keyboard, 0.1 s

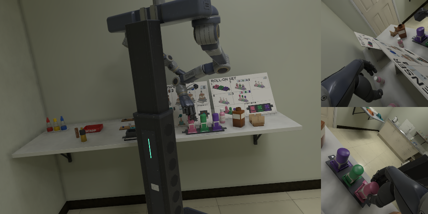R 135 438 1436, 0 100 0, 26 -1 -97, 33, tips 15 20 125, 24 69 126, 6 67 126, -10 40 66, -21 39 59. L 150 308 1779, 1 100 1, -99 1 11, 50, tips 16 -14 124, 24 -79 125, 6 -79 125, -10 -40 66, -21 -39 60. Base. Camera 532, -3 24 97, 99 12 0

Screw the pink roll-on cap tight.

R> f1 e8 x17 thumb 1 9 -3 index -1 -4 -1 middle 0 -4 -1 ring 0 1 -2 little 0 0 -1
